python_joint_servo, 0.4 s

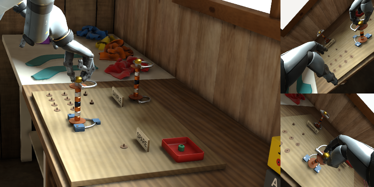R joints 125 45 -114 123 70 -52 104, 517 51 188, -1 0 -100, 99 16 -1, 16, tips 14 31 123, 25 64 124, 6 64 124, -13 41 58. L joints 14 39 16 144 52 -115 23, 442 300 240, -1 0 -100, -99 16 1, 96, tips 17 13 122, 29 -106 123, 6 -107 125, -18 -107 121. Torso joints 670. Base. Camera 116 -1359 630, 39 87 -32, 92 -39 7
right.servo_j([2.181, 0.788, -1.985, 2.147, 1.214, -0.901, 1.807])
right.gripper.move(0.016)
right.move_thumb(0.014, 0.031, 0.123)
right.move_index(0.025, 0.064, 0.124)
right.move_middle(0.006, 0.064, 0.124)
right.move_ring(-0.013, 0.041, 0.058)
left.servo_j([0.247, 0.683, 0.281, 2.507, 0.903, -2.011, 0.400])
left.gripper.move(0.096)
left.move_thumb(0.017, 0.013, 0.122)
left.move_index(0.029, -0.106, 0.123)
left.move_middle(0.006, -0.107, 0.125)
left.move_ring(-0.018, -0.107, 0.121)
torso.move(0.670)
base.move(0.000, 0.000, 0.000)

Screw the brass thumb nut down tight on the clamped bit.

right.servo_j([2.194, 0.759, -1.982, 2.137, 1.244, -0.954, 1.883])
right.gripper.move(0.002)
right.move_thumb(0.021, 0.057, 0.113)
right.move_index(0.024, 0.051, 0.120)
right.move_middle(0.006, 0.053, 0.119)
right.move_ring(-0.013, 0.042, 0.056)
left.servo_j([0.248, 0.684, 0.278, 2.508, 0.902, -2.011, 0.402])
